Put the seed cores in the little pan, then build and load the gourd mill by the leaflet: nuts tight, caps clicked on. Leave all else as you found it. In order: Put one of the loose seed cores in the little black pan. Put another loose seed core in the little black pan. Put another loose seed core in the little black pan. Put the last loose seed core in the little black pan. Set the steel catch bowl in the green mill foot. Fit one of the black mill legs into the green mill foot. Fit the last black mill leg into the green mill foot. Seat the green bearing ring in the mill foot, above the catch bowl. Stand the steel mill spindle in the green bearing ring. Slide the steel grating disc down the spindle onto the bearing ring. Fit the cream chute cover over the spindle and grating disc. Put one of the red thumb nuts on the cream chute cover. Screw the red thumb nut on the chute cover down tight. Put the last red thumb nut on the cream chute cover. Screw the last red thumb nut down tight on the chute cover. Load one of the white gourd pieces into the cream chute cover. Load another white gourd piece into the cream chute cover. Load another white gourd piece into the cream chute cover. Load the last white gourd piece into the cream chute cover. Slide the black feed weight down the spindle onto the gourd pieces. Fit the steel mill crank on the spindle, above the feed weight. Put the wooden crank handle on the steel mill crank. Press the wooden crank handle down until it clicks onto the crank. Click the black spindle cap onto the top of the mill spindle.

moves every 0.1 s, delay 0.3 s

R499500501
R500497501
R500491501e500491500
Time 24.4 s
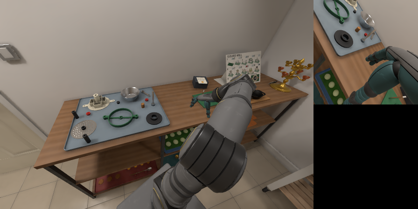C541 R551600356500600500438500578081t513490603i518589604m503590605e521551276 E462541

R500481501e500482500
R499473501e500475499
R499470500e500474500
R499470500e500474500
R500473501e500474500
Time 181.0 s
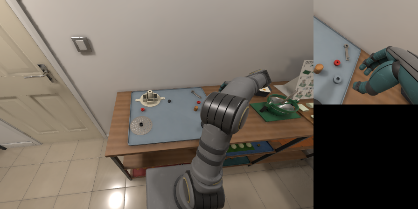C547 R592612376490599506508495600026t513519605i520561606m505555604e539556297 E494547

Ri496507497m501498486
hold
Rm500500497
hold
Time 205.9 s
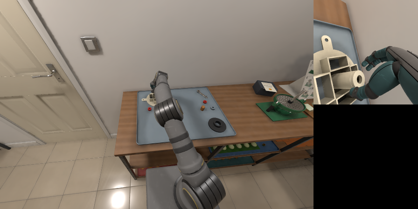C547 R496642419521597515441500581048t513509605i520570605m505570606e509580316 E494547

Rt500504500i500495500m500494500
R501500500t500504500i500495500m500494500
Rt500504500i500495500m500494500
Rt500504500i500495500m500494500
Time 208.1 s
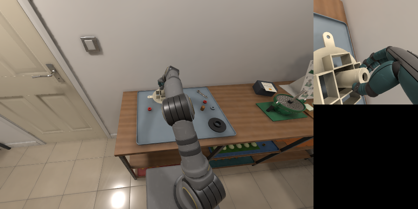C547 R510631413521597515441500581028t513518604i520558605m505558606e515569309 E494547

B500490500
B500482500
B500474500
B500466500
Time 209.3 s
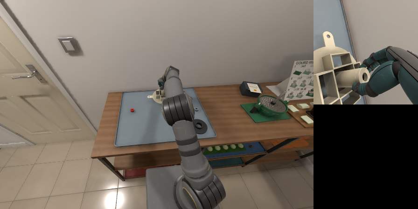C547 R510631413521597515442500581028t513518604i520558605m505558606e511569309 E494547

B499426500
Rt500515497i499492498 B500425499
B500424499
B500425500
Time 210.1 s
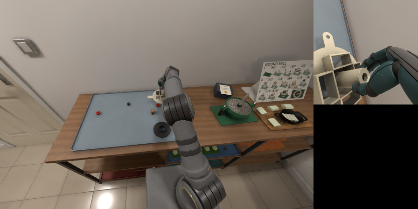C547 R510631413521597515442500581028t513517605i520558605m505558605e511569309 E494547

B500442500
B500448500
B500453500
B500460500
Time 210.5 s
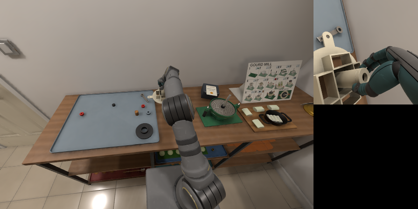C547 R510631413521597515441500581028t513517605i520558605m505558605e511569309 E494547

B500467500
B499474500
B499481500
B500489500
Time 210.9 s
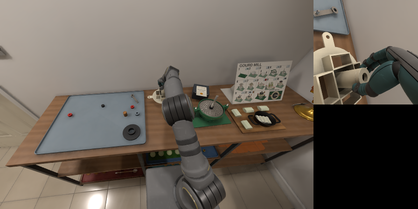C547 R509631413521597515441500581028t513517605i520558605m505558605e512569309 E494547

hold
hold
hold
hold
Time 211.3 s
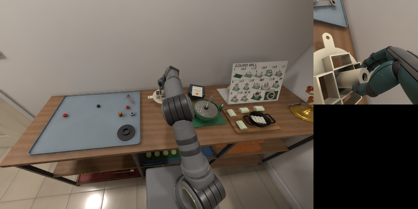C547 R510631413521597515441500581028t513517605i520558605m505558605e514569309 E494547

hold
R508486496
R515471492
R524455487
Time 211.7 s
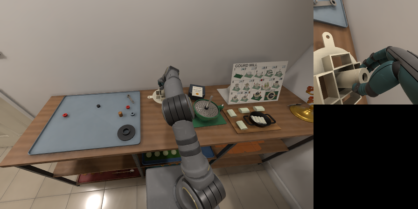C547 R510631413521597515442500581028t513517605i520558605m505558605e515569309 E494547

R529447485
R532442484
R534441483
R537443481
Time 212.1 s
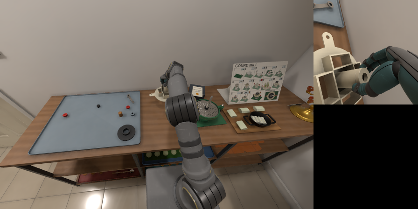C547 R515621410521597515441500581028t513517605i520558605m505558605e517566306 E494547

R540448479
R547460476
R552472473
R557485470
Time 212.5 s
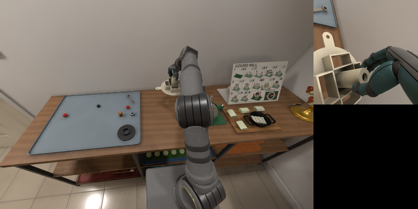C547 R527601404521597515441500581028t513517605i520558605m505558605e522560300 E494547

R560494469
R561498468499499500500
R561500468e514495490
R561499468e513497494
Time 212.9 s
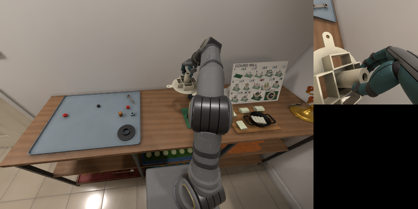C547 R545592394521597515441500581028t513517605i520558605m505558605e529555294 E494547

R559500469e512499497
R552505473
R541510479
R525509487
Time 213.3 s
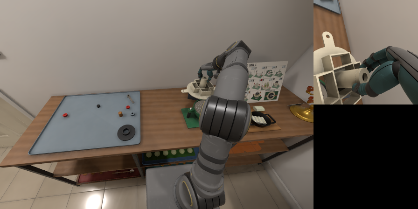C547 R566592383520597515441500580028t513517605i520558605m505558605e535553290 E494547

hold
R503501499500500501500
hold
hold
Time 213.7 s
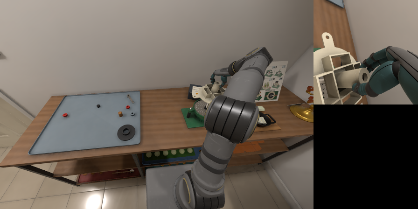C547 R579595376520597515441500580028t513517605i520558605m505558605e538553290 E494547

hold
R499500500
R498501501499501499500
R498503501
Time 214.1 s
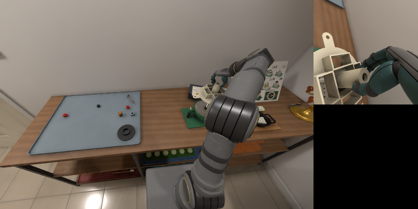C547 R579595376520597515441499580028t513517605i520558605m505558605e538553290 E494547

R499505501
R500506500
R500507500
hold
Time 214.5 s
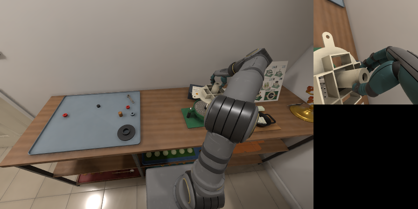C547 R579596376520597514441501581028t513517605i520558605m505558605e538553290 E494547

R500502500
hold
hold
R500513500
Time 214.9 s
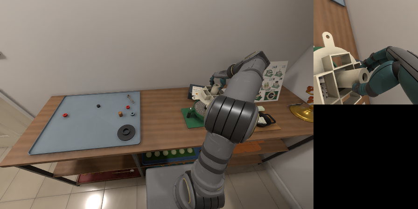C547 R579598376521597514441501581028t513517605i520558605m505558605e538553290 E494547

R500527500
R501539501500500501500
R501540501
R501535501
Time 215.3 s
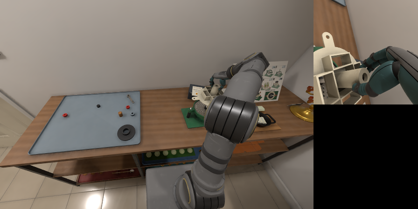C547 R579600376520597514441501581028t513517605i520558605m505558605e538553290 E494547

R500527500
R500516500
hold
hold
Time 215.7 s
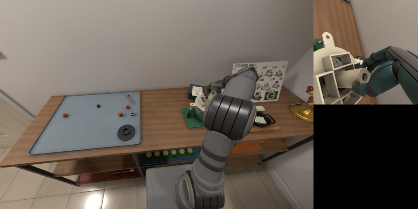C547 R579614377520597514441500581028t513517605i520558605m505558605e538554291 E494547

hold
R500500500
R500501500500499500500
R500503500
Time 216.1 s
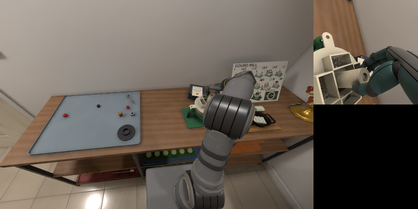C547 R579617377520597514441500581028t513517605i520558605m505558605e538554292 E494547

R500505500t501516496m500492498
R500508500
R500511500
R500513500
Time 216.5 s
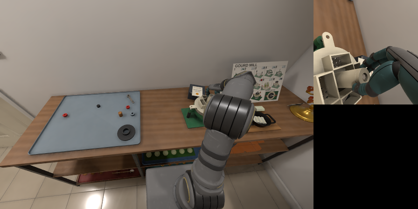C547 R579618377520597514441500580028t513517605i520558605m505558605e538554292 E494547

R500513500
R500509500
R500505500
hold
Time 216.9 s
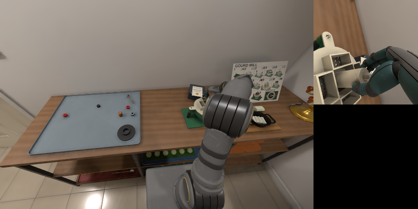C547 R579622377520597514441500580028t513517604i520558605m505558606e539555293 E494547

hold
Rt501512498i499494499m500494498
R500499501t500504499i500498499m500498499
Rt500499500i500501500m500501500
Rt500499500
Rt500499500i500502500m500502500
Rt500498500i500503500m500503500
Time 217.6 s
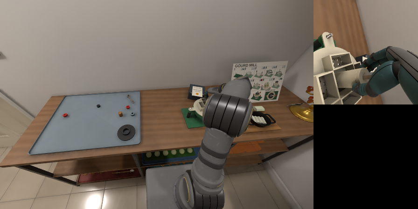C547 R579623377519597514441500580029t513517605i520558605m505558606e539555294 E494547

Rt500495500i500506500m500507500
Rt500493500i500508500m500509500
Rt500495500
Rt500499500i500504500m500503499
R500496499
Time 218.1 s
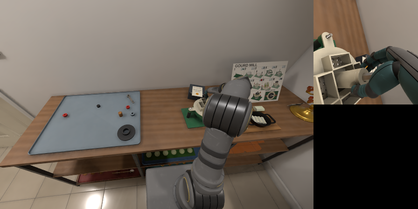C547 R579623377520597514441500580039t513512605i520563605m505564606e539555294 E494547

R498486498
R494475496t500502500i500499500
R487467496500499500500t500507500i500497500m500497500
R478469498499497501500t500503500
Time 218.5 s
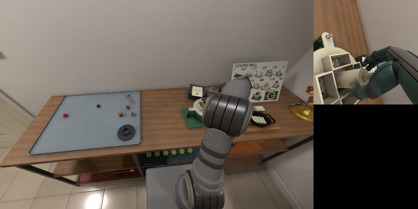C547 R579622376520597514441500580046t513510605i520568605m505569605e539555294 E494547

R466481502499494502500t500506500i500497500
R460496505498493502500t500499500i500499500
R462509505498493502500
R472513504499494502500i500501500
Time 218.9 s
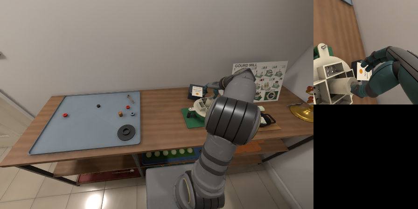C547 R574612375519597514439500579039t513514605i520566605m505566605e538552289 E494547

R484510503
hold
hold
R500500500
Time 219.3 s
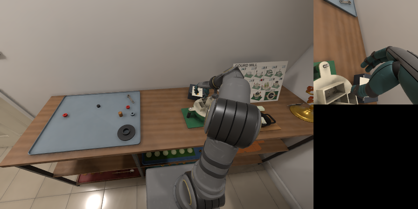C547 R562614377516598514433500574040t513513605i520565605m505566605e536552286 E494547

hold
B500501500
B500506500
B500513500
B500522500
B500530500
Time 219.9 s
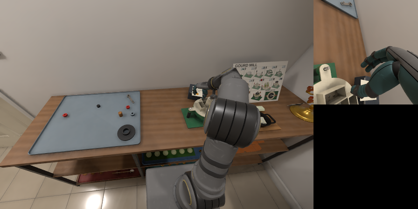C547 R560615377515598515432499574040t512513605i520566605m505566605e536552287 E494547

B500538500
R499500500 B500545500
B501552500
B501558500
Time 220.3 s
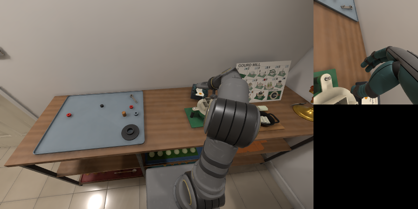C547 R560615377515598515432499574040t512513605i520566605m505566605e535552287 E494547

B500563500
B500567500
B500570501
B500572501
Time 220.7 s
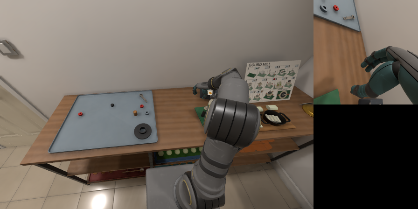C547 R560615377515598515432499574040t512513605i520566605m505566605e536552287 E494547

B500574500
B501575500
B501574500
B500572500
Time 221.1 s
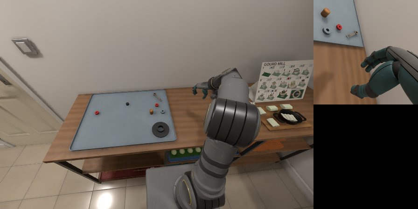C547 R561615377515598514432499574040t512513605i520566605m505566605e536552287 E494547

B500570500
B500567500
B501563500
B501558500
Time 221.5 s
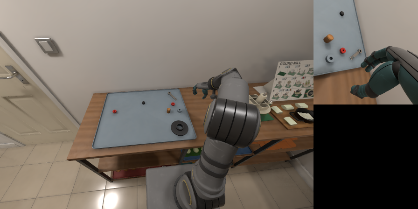C547 R561615377515598514432499574040t512513605i520566605m505566605e536552286 E494547

B500552500
B500545500
B500538500
B500530500
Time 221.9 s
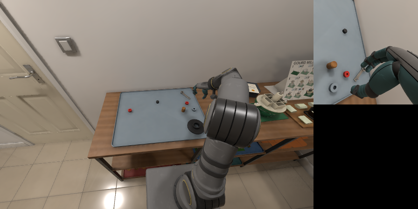C547 R561615377515598515432499574040t512513605i520566605m505566605e536552287 E494547

B500522500
B500514500
hold
hold
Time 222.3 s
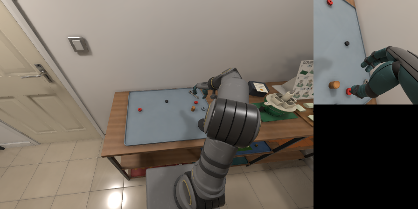C547 R561615377515598515432500574040t512513605i520566605m505566605e537552287 E494547

hold
hold
hold
R486506502499497501500
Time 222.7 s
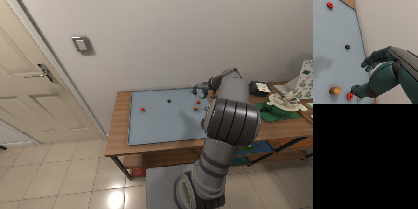C547 R561615377515598515432499574040t512513605i520566605m505566605e536552287 E494547

R472512505498495501500
R455520507498491502500
R446523509497490502500
R440526509497488503500
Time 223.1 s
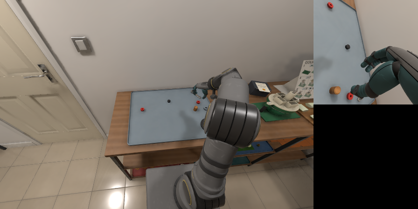C547 R560616377515598514432499573040t512513605i520566605m505566605e536552287 E494547

R439527509497488503500
R439527509497488503500
R439527509497488502500
R439526510497488502500
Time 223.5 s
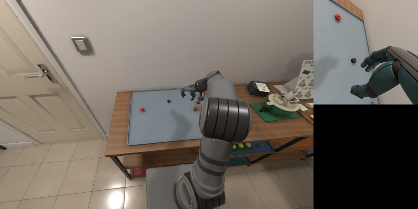C547 R542623380511599512424500565040t512513605i520566605m505566605e533553289 E494547

R439526509496489502500
R439526509496489503500
R439527509496488502500e478520524
R438527509497488502500e477523525
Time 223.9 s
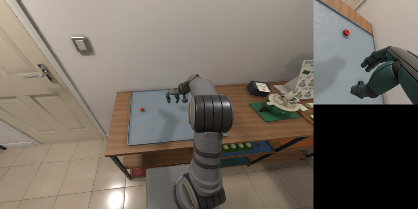C547 R521633383507599510415500553040t512513605i520566605m505566605e529556296 E494547

R438527509497488502500e476525525
R439526509497489502500e478528525
R441526509496489502500e478532525
R446523508497490502500
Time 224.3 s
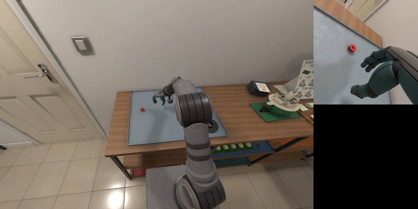C547 R499642386503600506409501541040t512513605i520566605m505566605e521562304 E494547

R454519507498491502500
R471512504499494501500
hold
R497501501
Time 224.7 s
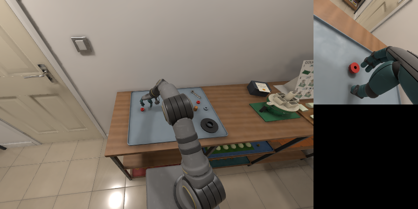C547 R478651388501600501404501528040t512513605i520566605m505566605e514573312 E494547

hold
hold
R502505500
R503512500
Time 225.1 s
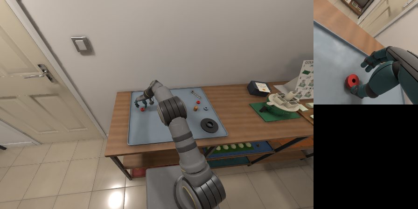C547 R471654389501600500403501523040t512513605i520566605m505566605e511578315 E494547

R503517500500501501500
R502517500t500503500i500497500m500497500
R501512500t500505500i500495500m500495500
R501507500t500505500i500495500
